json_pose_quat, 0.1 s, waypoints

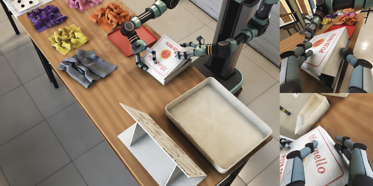R 614 -23 867, 6 87 -49, 74 -37 -56, 44, tips 0 -31 146, 12 30 146, -12 30 147. L 445 34 908, 52 -81 -29, -86 -47 -23, 74, tips 0 46 145, 12 -45 147, -12 -45 147. Base. Camera 1319 762 2133, -35 -44 -82, -76 65 -3
{"right": {"position": [0.614, -0.023, 0.867], "rotation": [0.449, -0.795, -0.338, -0.230], "gripper": 0.044, "thumb": [0.000, -0.031, 0.146], "index": [0.012, 0.030, 0.146], "middle": [-0.012, 0.030, 0.147]}, "left": {"position": [0.445, 0.034, 0.908], "rotation": [0.221, 0.654, -0.467, 0.552], "gripper": 0.074, "thumb": [0.000, 0.046, 0.145], "index": [0.012, -0.045, 0.147], "middle": [-0.012, -0.045, 0.147]}, "base": [0.000, 0.000, 0.000]}

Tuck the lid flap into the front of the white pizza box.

{"right": {"position": [0.614, -0.024, 0.868], "rotation": [0.449, -0.795, -0.338, -0.229], "gripper": 0.043, "index": [0.012, 0.030, 0.147], "middle": [-0.012, 0.029, 0.146]}, "left": {"position": [0.452, 0.032, 0.902], "rotation": [0.194, 0.654, -0.455, 0.572], "gripper": 0.066, "thumb": [0.000, 0.041, 0.145], "index": [0.012, -0.041, 0.147], "middle": [-0.012, -0.041, 0.147]}, "base": [-0.001, 0.000, 0.000]}
